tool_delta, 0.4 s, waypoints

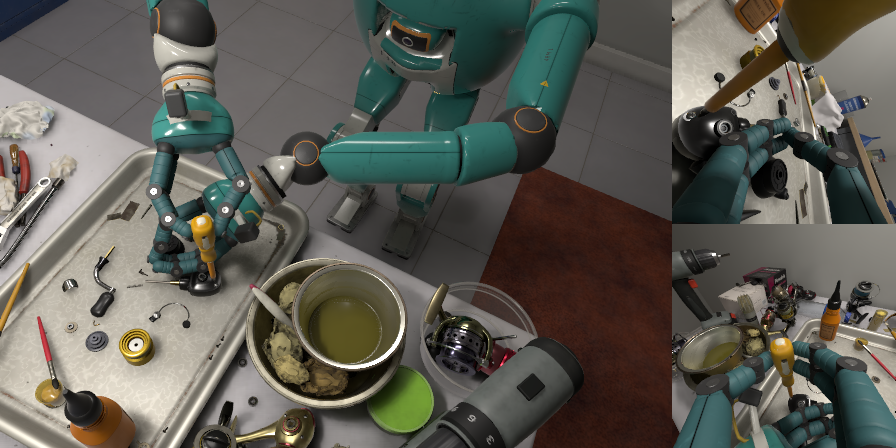R -105 475 328, 17 46 -87, -99 7 -15, 17, tips 0 -18 145, 12 15 146, -12 16 146. L -175 593 351, -78 35 -51, -53 -80 27, 0, tips 0 7 145, 12 -1 145, -12 -2 146. Camera 1375, 8 81 58, 100 -9 0

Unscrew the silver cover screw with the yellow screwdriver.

R500501500477502513485t500516493i500487495m500489496 L499496503500500499500t500497499i500498500m500500499
